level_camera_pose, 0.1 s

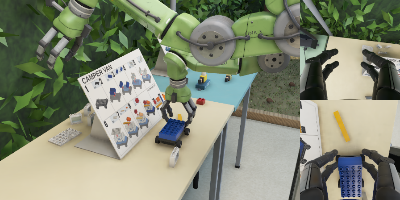R 112 572 1128, 7 99 15, 92 0 -40, 58, tips 18 -37 146, 18 37 147, -18 37 147, -18 -37 146. L -254 251 860, -53 82 19, 34 0 94, 59, tips 18 38 147, 18 -37 147, -18 -37 147, -18 38 147. Base. Camera 629, 0 40 92, 100 0 0
R528643532507599515592500460058t500500500i500500500m500500500r500500500 L437563465447582519534500594059t500500500i500500500m500500500r500500500 B500500500

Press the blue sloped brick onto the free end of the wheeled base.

R528643532507599516592500460058m500483497r500516497 L437563465447582519534500594060
